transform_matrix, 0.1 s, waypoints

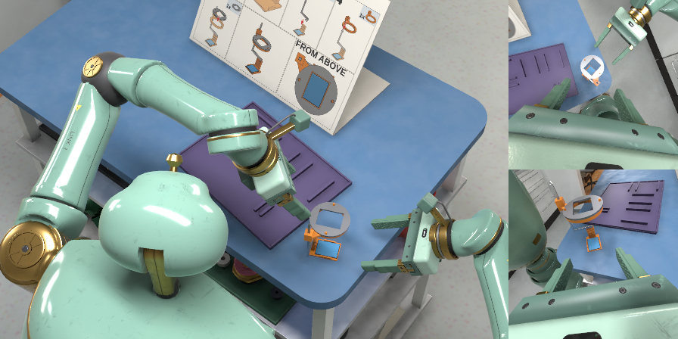R 475 -171 56, -20 84 -50, 97 24 1, 80. L 406 -45 223, 32 -33 -89, -72 -70 0, 80. Base. Camera -300 -412 1363, 50 32 -80, 50 -87 -3
right matrix: -0.123 0.971 -0.204 0.475 0.483 0.238 0.843 -0.171 0.867 0.005 -0.498 0.056; gripper: 0.080
left matrix: 0.621 -0.717 0.316 0.406 -0.638 -0.697 -0.328 -0.045 0.456 0.002 -0.890 0.223; gripper: 0.080
base: 0.000 0.000 0.000

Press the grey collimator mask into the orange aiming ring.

right matrix: -0.120 0.972 -0.204 0.477 0.478 0.237 0.846 -0.178 0.870 0.004 -0.493 0.061
left matrix: 0.622 -0.716 0.315 0.406 -0.637 -0.698 -0.328 -0.045 0.455 0.003 -0.891 0.223
